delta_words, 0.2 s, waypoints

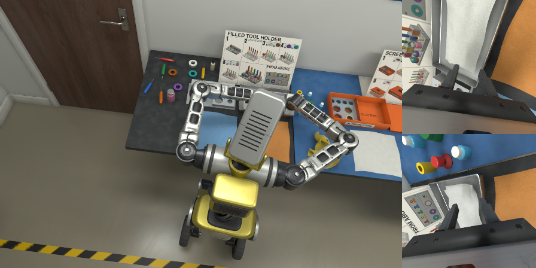R 533 1316 931, 5 89 44, -10 45 -89, 50. L 354 1316 950, 5 90 44, -10 44 -89, 46. Base. Camera 1387, 5 87 49, 100 -6 0

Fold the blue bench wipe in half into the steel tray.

R left 8 up 25 near 10 tipnear 4 L left 8 up 25 near 10 tipnear 3 tipleft 1 open 5 B500500500
